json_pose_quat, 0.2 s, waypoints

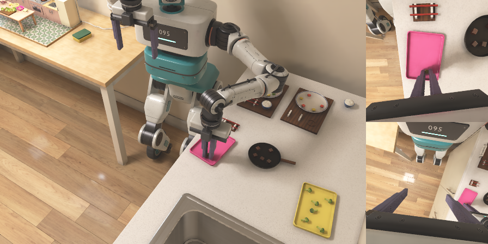R 373 4 278, 0 0 -100, 0 100 0, 128. L 513 339 18, 0 0 -100, 3 100 0, 13. Base. Camera 1239 559 991, -63 -27 -73, -40 92 0
{"right": {"position": [0.373, 0.004, 0.278], "rotation": [0.000, 0.001, 1.000, 0.001], "gripper": 0.128}, "left": {"position": [0.513, 0.339, 0.018], "rotation": [0.000, -0.015, -1.000, 0.000], "gripper": 0.013}, "base": [0.000, 0.000, 0.000]}

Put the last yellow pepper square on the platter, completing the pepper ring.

{"left": {"position": [0.510, 0.341, 0.025], "gripper": 0.011}}
